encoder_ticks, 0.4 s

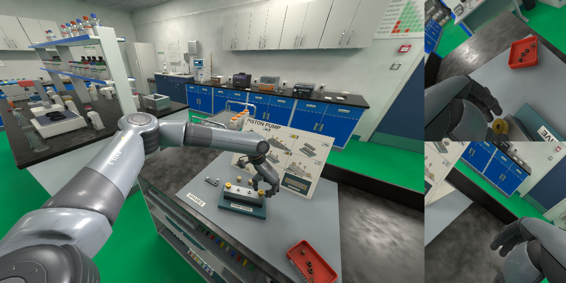R joints 36 125 -45 112 -77 41 -154, 489 -414 223, 0 1 -100, 97 -22 0, 56, tips 17 11 124, 27 83 125, 6 83 124, -16 83 121. L joints 91 48 -89 93 119 -51 -40, 569 6 115, 0 11 -99, 4 99 11, 28, tips 17 -24 123, 26 -69 125, 6 -68 124, -13 -40 66. Torso joints 607. Base. Camera 133 36 584, 78 34 -52, 40 -92 0
2463,3474,1532,3321,1175,2517,297,56,17,11,124,27,83,125,6,83,124,-16,83,121,3087,2598,1039,3106,3406,1462,1591,28,17,-24,123,26,-69,125,6,-68,124,-13,-40,66,607,0,0,2048

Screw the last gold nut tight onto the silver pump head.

2463,3474,1533,3321,1175,2518,297,56,17,11,124,27,82,125,6,83,124,-15,84,121,3272,2631,774,3278,3128,1735,2279,28,17,-24,123,26,-69,125,6,-68,124,-13,-40,66,606,0,0,2048
